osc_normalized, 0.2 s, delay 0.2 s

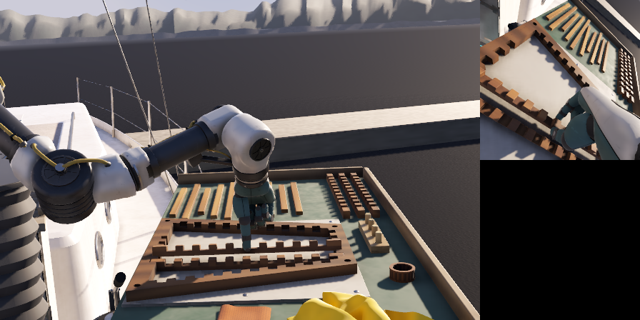R 436 -493 42, -11 -15 -98, 57 80 -18, 4, tips 15 34 124, 16 60 125, 7 45 63, -10 43 56, -22 41 51. Base. Camera -180 -1420 448, 54 82 -21, 83 -56 -5

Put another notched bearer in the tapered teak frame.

[-0.003, -0.014, -0.024, 0.098, -0.077, -0.002, 1.00, 0.000, 0.000, 0.000, 0.000, 0.000, 0.000, 0.000, 0.000, 0.000, 0.000, 0.000, 0.000, 0.000, 0.000, 0.000, 0.000, 0.000, 0.000]
